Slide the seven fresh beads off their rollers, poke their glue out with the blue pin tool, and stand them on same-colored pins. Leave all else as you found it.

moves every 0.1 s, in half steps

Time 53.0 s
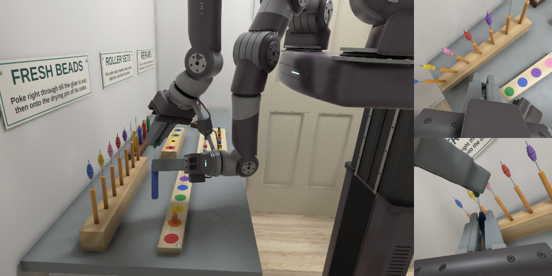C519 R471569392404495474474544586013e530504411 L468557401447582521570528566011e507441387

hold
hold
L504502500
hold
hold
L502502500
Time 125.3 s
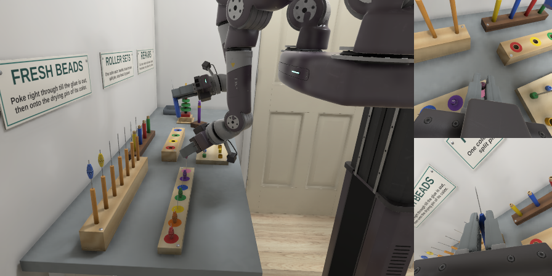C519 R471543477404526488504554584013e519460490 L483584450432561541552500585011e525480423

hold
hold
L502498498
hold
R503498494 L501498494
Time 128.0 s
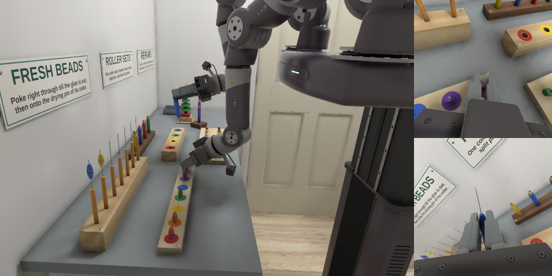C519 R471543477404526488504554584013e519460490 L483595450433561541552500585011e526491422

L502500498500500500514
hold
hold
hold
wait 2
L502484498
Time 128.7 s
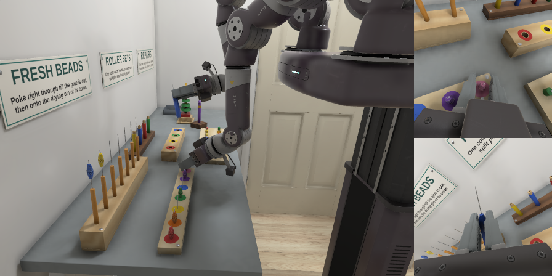C519 R471543477404526488504554584013e519460490 L483595450433562541552500585025e526491422

R502498496 L502468498
R501500490500498500500 L499448492
R500504478 L494436483
R497512450500494498500 L484440462
R494520422499490494500 L473454439
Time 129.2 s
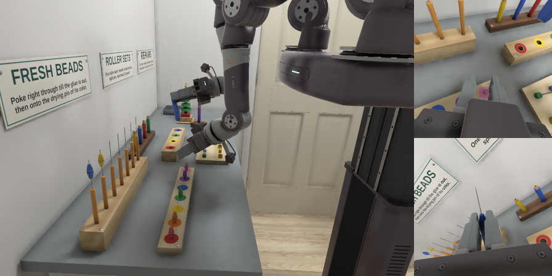C519 R471545470405527484502555584013e516462486 L481582444433562541552500585025e523479421

R492526404499488492500 L465464421
R490530394501488492500 L464470413502498498500
R490532392501488494500 L464472411
R492530394499488492500 L464472413
R494530394499486492500 L464472413
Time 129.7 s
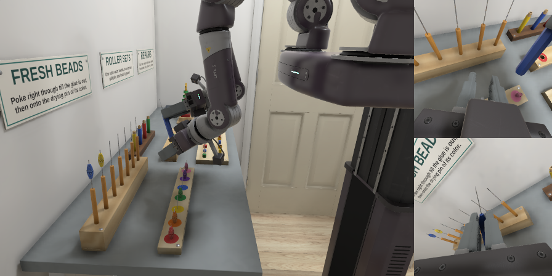C519 R468554443409533474496555584013e509467461 L471574422433562541552499586025e508470402

R495530396499486492500 L464474413500500500500
R493530396499486492500 L464472413502500500500
R490532394499486492500 L464472413
R490530394501486492500 L465474415
R492530394501486492500 L462472414
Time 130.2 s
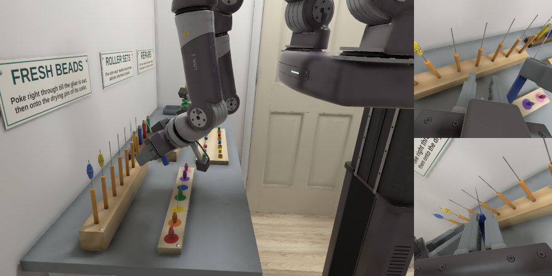C519 R465563415415539464490555583013e510471437 L461567399434562542552498585025e500463377

R493530396499488492500 L464472413500500498500
R493532398499488492500 L463472416
R489530403499488492500 L463474422
R484528409499488492500 L466478431500498500500
R470524429499492494500 L469484457
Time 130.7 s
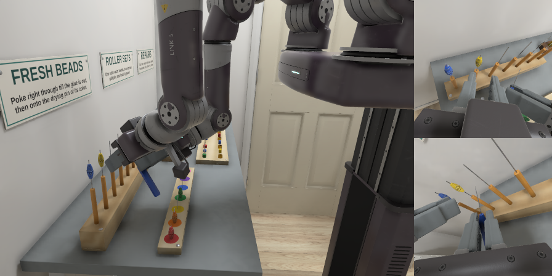C519 R461571389422544455485557581013e514477421 L452561378434563541552498586025e499457356

R460522448500494498500 L474490481
R463514470 L481494496500500500500
R472508485 L490496503
L496496504
R496498500 L500498504
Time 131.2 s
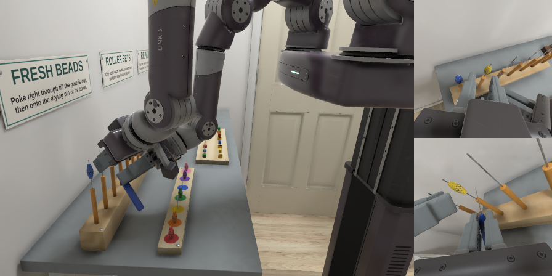C519 R454574382423544453484557580013e513482419 L448560377434563542552498585025e499456354

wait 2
R502498504
hold
L502498504
L503498506
hold
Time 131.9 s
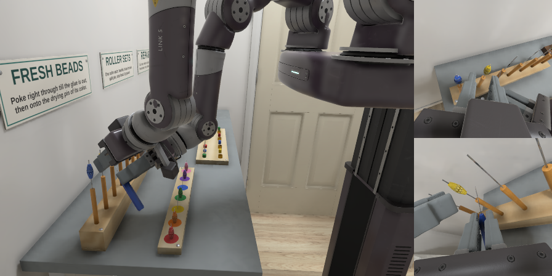C519 R454574382423544454484557580013e513482419 L448561377434563542552498586025e498456355

hold
hold
R488498503 L491496509
R474498505502500498500 L482496516
R466498506 L474498521
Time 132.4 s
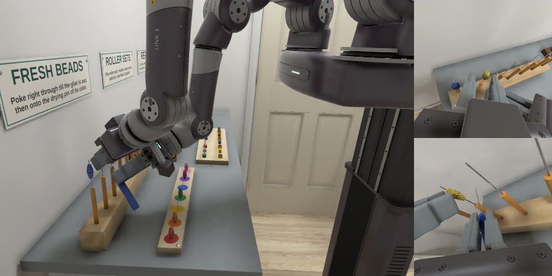C519 R450574382423545454484557581013e512482420 L445560379434563542552498586025e498457356

R468498501 L476498519
R476498499500502500500 L481496514
R485496496 L489498509
hold
hold
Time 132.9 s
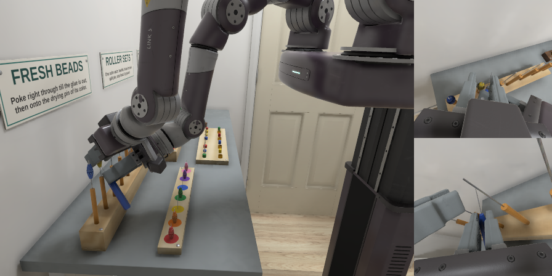C519 R446574382423545454485557581013e510483421 L441560382434563542552498586025e497458359

hold
L500498500500500500475
hold
L502498502
hold
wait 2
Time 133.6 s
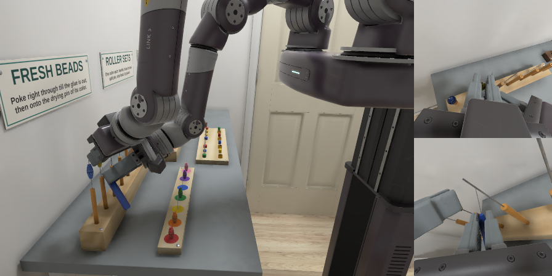C519 R446574382423545454485557581013e510483421 L441560381434563542552498586011e497457359

L502490502
L502482502
L500472502
L500466502
R496498496 L500460502
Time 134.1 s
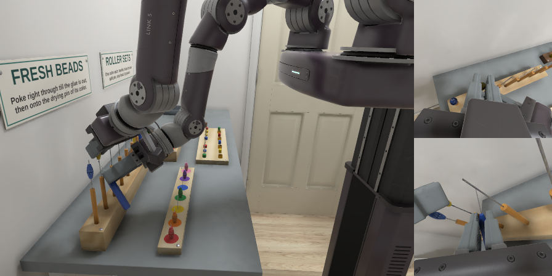C519 R446574382423545455485557581013e510483421 L441555381434563541552498586011e498453359

L500460502
L500466502
L500472502
L500482500
hold
